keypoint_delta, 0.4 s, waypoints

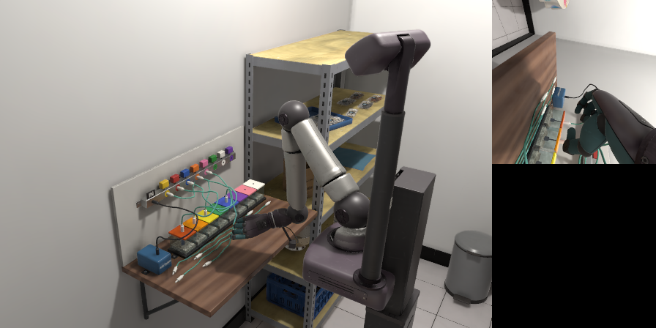R -37 881 1351, -75 46 47, -60 -17 -78, 18, tips 17 23 106, 17 68 108, 7 43 74, -10 40 66, -22 39 59. Base. Camera 1854, 0 41 91, 100 0 0

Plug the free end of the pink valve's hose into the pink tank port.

R460482524530576428530563447t500504500i500498500m500500500r500500500l500500500 B500501500
